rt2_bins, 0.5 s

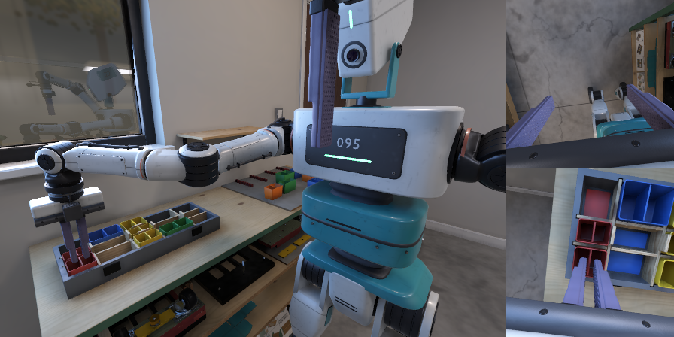R 573 -485 86, 1 -13 -99, -100 1 -1, 13. L 414 150 413, 0 0 -100, 0 -100 0, 128. Base. Camera 633 196 443, -69 -68 -26, -70 72 -2

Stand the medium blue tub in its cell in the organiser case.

0 128 130 140 128 128 128 230 128 128 128 128 128 128 0 128 128 128
